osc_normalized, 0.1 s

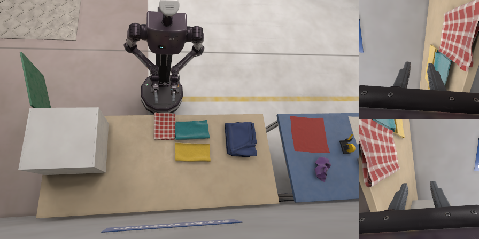R 454 -73 975, 99 6 -9, 9 0 100, 44. L 455 69 975, 99 -7 -9, -9 0 -100, 33. Base. Camera 1216 -83 2686, -33 11 -94, 3 99 10

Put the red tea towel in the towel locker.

[-0.001, 0.000, -0.045, 0.000, 0.000, 0.000, 0.21, -0.001, 0.000, -0.045, 0.000, 0.000, 0.000, 0.40, 0.000, 0.000, 0.000]
